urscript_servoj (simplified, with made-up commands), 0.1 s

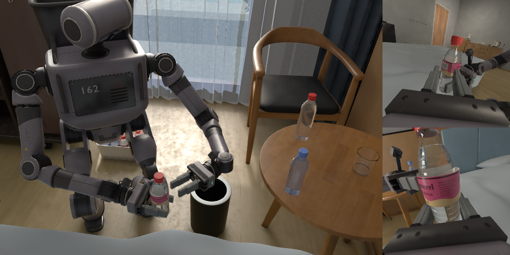R joints 36 9 -62 77 -117 1 -27, 529 116 665, 58 81 -4, 81 -58 0, 54. L joints 23 33 -20 82 -56 61 -84, 512 160 718, 30 -95 1, -95 -30 0, 34. Torso joints 152. Camera 1227 -74 1533, -75 29 -60, 35 94 2
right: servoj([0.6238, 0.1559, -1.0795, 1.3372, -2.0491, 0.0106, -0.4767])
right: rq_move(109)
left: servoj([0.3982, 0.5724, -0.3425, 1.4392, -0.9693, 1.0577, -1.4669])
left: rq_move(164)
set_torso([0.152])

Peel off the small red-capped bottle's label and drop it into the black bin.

right: servoj([0.6227, 0.1556, -1.0766, 1.3388, -2.0502, 0.0133, -0.4776])
right: rq_move(126)
left: servoj([0.4014, 0.5667, -0.3496, 1.4470, -0.9761, 1.0461, -1.4600])
